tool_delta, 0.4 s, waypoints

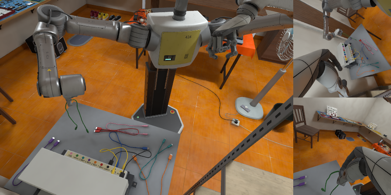R -337 610 481, -21 97 -8, -37 0 93, 0, tips 19 47 122, 20 57 123, 7 48 68, -12 47 60. L 299 356 511, 11 86 -49, 99 -8 8, 17, tips 16 -27 122, 17 -74 123, 7 -47 80, -11 -44 71. Base. Camera 923, 3 76 65, 100 -4 0

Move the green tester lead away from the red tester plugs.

R610577561500501502500t504530482i507473479m500499501r500499500 L500500500500500500501t499500500i500500500m500499500r500500500 B500500500
